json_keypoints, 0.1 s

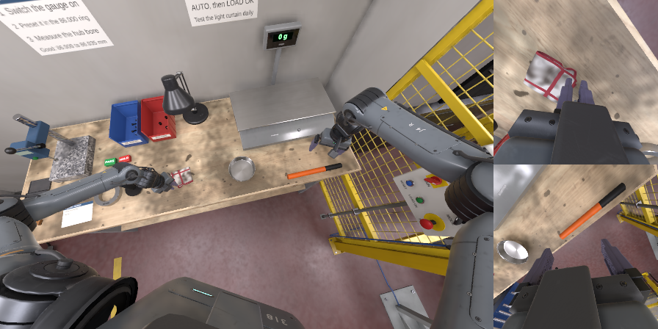R 604 -216 268, 0 0 -100, 0 -100 0, 94. L 311 450 49, 13 -8 -99, -87 48 -16, 16. Base. Camera 214 15 903, 35 10 -93, 27 -96 0
{"right": {"points": [603.7, -215.6, 387.5, 603.6, -158.6, 267.5, 603.6, -272.6, 267.5]}, "left": {"points": [294.9, 459.3, 167.0, 295.4, 458.4, 45.7, 326.6, 441.3, 51.3]}, "base": [0.0, 0.0, 0.000]}

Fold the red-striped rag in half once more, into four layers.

{"right": {"points": [603.8, -215.6, 387.6, 603.7, -158.7, 267.5, 603.7, -272.7, 267.6]}, "left": {"points": [298.5, 456.7, 179.9, 288.4, 458.6, 58.1, 331.6, 443.6, 63.0]}, "base": [-0.2, 0.1, 0.000]}
